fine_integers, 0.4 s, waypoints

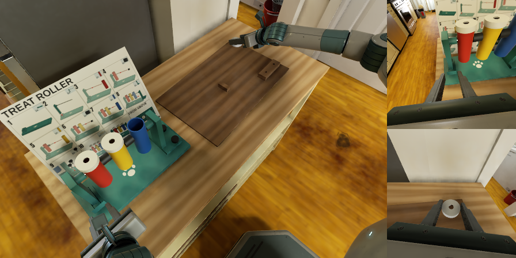R 853 -591 939, 78 -20 -59, -24 -97 0, 56. L 627 312 989, 74 -1 -67, -1 -100 0, 40. Base. Camera 358 244 1623, 37 -40 -84, -73 -68 0
85295,-59095,93886,26816,-3299,13663,5588,62676,31235,98855,28673,-167,12725,3974,0,0,0

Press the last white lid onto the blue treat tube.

81910,-45084,100285,27686,-1174,14028,4598,62667,31260,98851,28664,-157,12708,3974,-4,1,1
